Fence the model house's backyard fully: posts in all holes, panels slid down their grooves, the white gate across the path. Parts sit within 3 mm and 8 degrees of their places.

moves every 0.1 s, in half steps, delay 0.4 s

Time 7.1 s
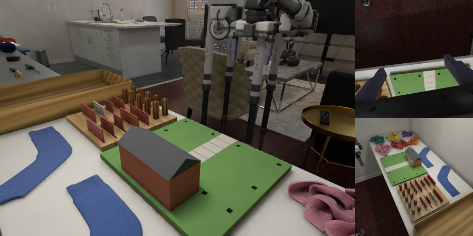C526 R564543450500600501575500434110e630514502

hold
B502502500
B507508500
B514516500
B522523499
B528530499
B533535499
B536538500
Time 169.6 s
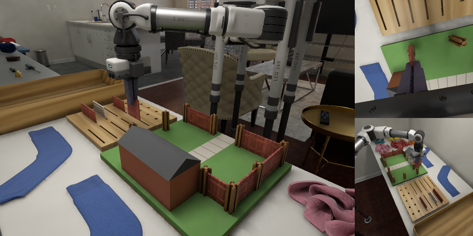C526 R469563401500600500573500568003e559511409

R500502500e500506500
Re500504500
hold
hold
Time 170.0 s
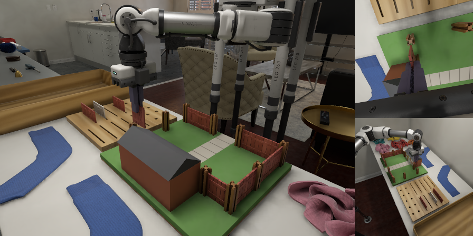C526 R473566395501600500573500568003e561512409

hold
R500502500
R500506500
R500510500
R500510502
R500510502
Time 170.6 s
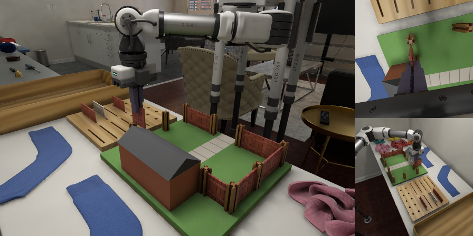C526 R473566395500600500572500569003e561513409

R500510500
R500510500
R500510500
R500508500
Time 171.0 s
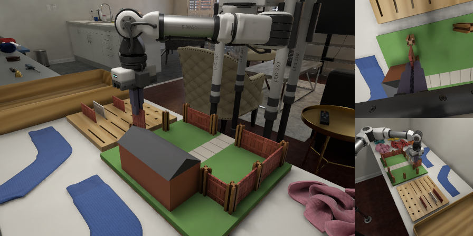C526 R473568395500600500572500569003e562514409

hold
hold
hold
R500512500
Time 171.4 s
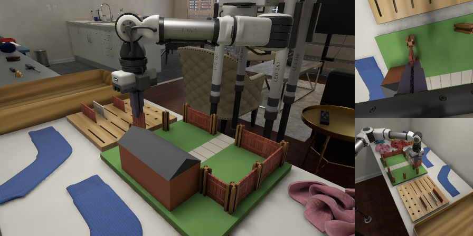C526 R473570395500600500572500569003e562515409

R500526500
R500542500
R500550500
R500552500
R500546500
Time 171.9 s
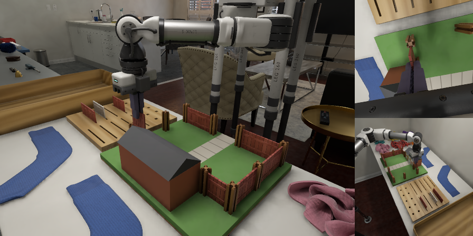C526 R473571395500600500572500569003e562515409

R500536500
R500524500
hold
hold
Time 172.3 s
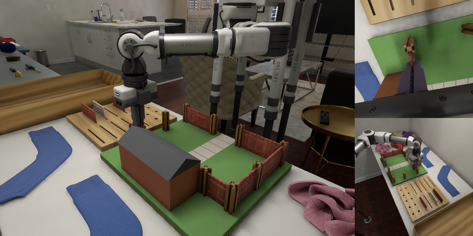C526 R473581395501600500572499569003e562520408

hold
R500502500500500500517
hold
hold
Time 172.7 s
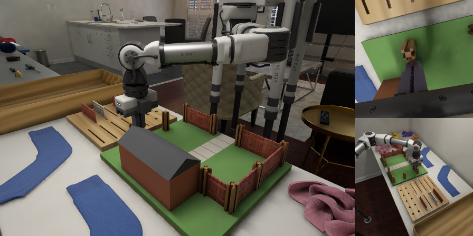C526 R473586395501600500572500569003e562523408

hold
hold
hold
R500490500
R500476500
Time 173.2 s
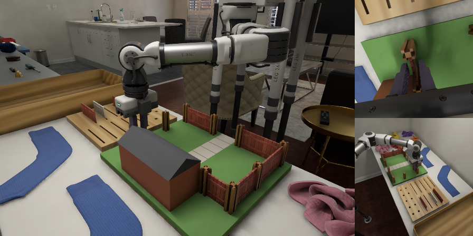C526 R473586395501600500572500569020e562523408

R498458504
R495446511
R486444533
R473458561
R462476584e462490502
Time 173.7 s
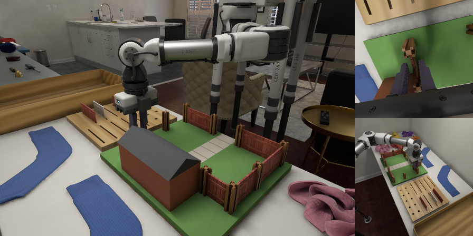C526 R473583395500600500572500569020e562522408

R457492596e453498503
R455500600e447500504
R455504600e443504506
R456506600
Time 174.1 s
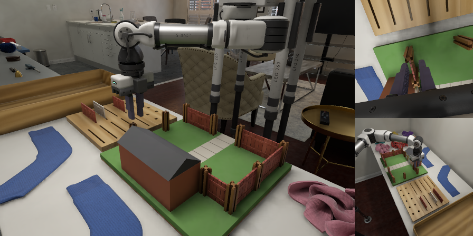C526 R469573404500600500572500569020e559516408

R456510600
R456508600
R455506600500502500500
R457506598
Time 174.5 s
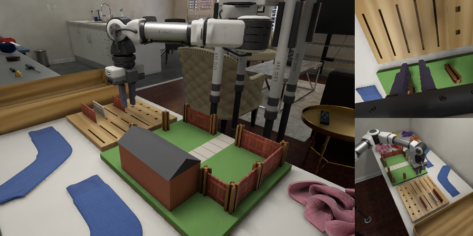C526 R459573425501600500572500569020e549516409

R457506598
R457508596
R457508592
R465512579
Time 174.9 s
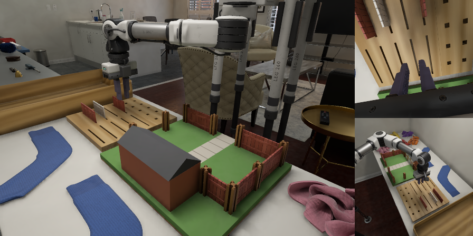C526 R450575446501600499573500569020e535516412

R473518561
R481522540
R490522521
R497514508
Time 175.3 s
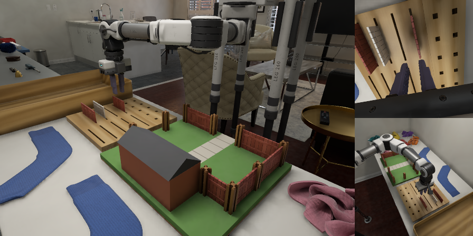C526 R441576465501600499573500569020e519516419

R500506502
hold
hold
R500512500
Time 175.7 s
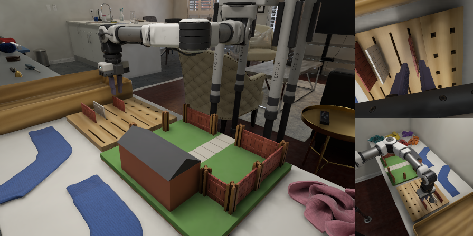C526 R437581472501600499573500569020e512518423

R500526500
R500536500
R500538500
R500532500
R500522500
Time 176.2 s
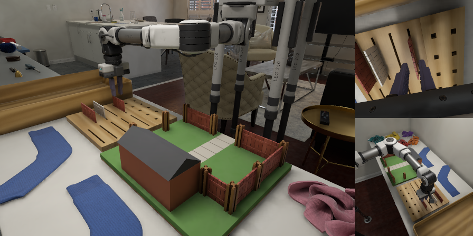C526 R437582473500600499573500569020e512519423

R500510500
hold
hold
R500500500500500500480
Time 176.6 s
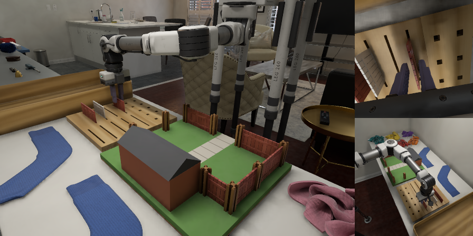C526 R437589473501600499573500568020e512522423

hold
hold
hold
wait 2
R500492500
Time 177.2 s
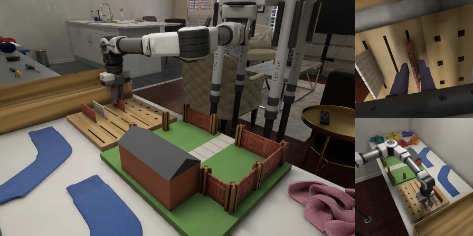C526 R437590473501600499573500569020e512523423

R500476500e500496500
R504458496
R513446489500498500500
R528446481500490500500
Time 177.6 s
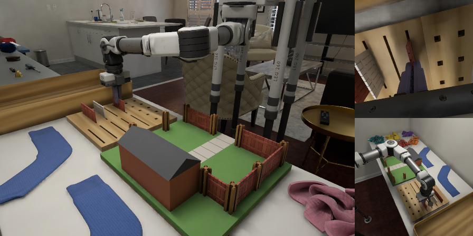C526 R437590473501600499573500569003e512523423

R543456473500478500500
R552470468500468500500
R550480467500464500500
R546486469500462498500
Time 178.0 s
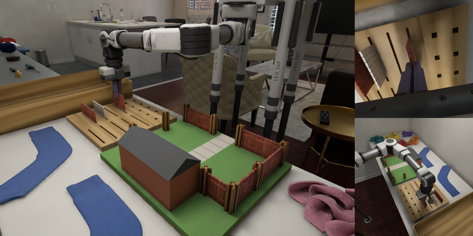C526 R438583472500600499572500569003e513520422

R544488471500462498500
R544488471500462500500
R546488471500462500500
R546488471500462500500
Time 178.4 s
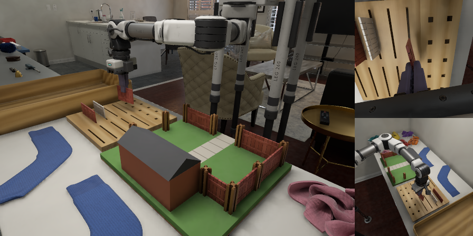C526 R448576466500600499557501582003e524516417

R546488471500462500500
R546488471500462500500
R546486471500462498500
R544486471500464498500
